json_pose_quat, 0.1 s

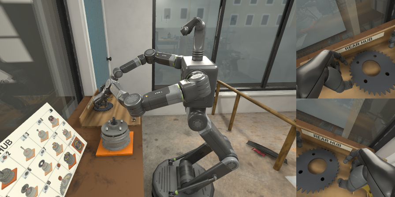R 665 -176 63, -3 29 -96, 100 7 -1, 23, tips 15 20 124, 21 81 125, 6 35 72, -9 33 68, -20 34 61. L 638 -14 64, 6 -28 -96, -97 -25 2, 23, tips 15 -20 125, 21 -80 126, 6 -36 72, -9 -33 68, -20 -34 62. Base. Camera 185 981 617, 10 -90 -43, -99 -11 0
{"right": {"position": [0.665, -0.176, 0.063], "rotation": [0.113, -0.676, -0.721, -0.098], "gripper": 0.023, "thumb": [0.015, 0.020, 0.124], "index": [0.021, 0.081, 0.125], "middle": [0.006, 0.035, 0.072], "ring": [-0.009, 0.033, 0.068], "little": [-0.020, 0.034, 0.061]}, "left": {"position": [0.638, -0.014, 0.064], "rotation": [0.094, 0.783, -0.605, 0.109], "gripper": 0.023, "thumb": [0.015, -0.020, 0.125], "index": [0.021, -0.080, 0.126], "middle": [0.006, -0.036, 0.072], "ring": [-0.009, -0.033, 0.068], "little": [-0.020, -0.034, 0.062]}, "base": [0.000, 0.000, 0.000]}

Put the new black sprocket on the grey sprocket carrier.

{"right": {"position": [0.665, -0.176, 0.059], "thumb": [0.015, 0.019, 0.124], "ring": [-0.009, 0.033, 0.067], "little": [-0.019, 0.034, 0.062]}, "left": {"position": [0.638, -0.012, 0.059], "middle": [0.005, -0.036, 0.072], "ring": [-0.010, -0.032, 0.067], "little": [-0.019, -0.034, 0.062]}}
